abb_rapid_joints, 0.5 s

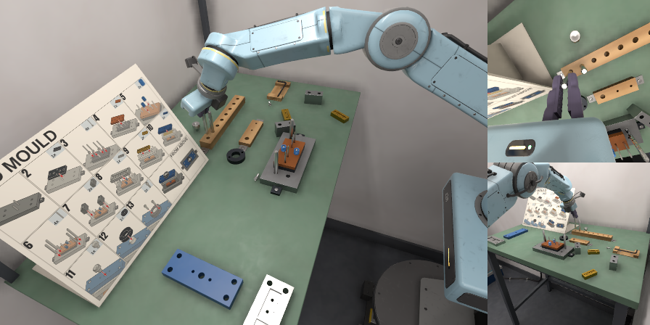R joints 3 58 23 50 -53 61 -159, 826 43 119, 45 -12 -88, -26 -96 0, 9. Torso joints 516. Camera 440 576 570, 33 -62 -71, -91 -41 -6
MoveAbsJ [2.9,57.8,22.7,49.6,-53.2,60.8,-158.6], vmax, fine, tool0;
g_MoveTo 8.7;
Set_torso [516.5];

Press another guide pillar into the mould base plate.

MoveAbsJ [2.4,47.1,21.9,54.9,-52.3,67.6,-158.3], vmax, fine, tool0;
g_MoveTo 0.0;
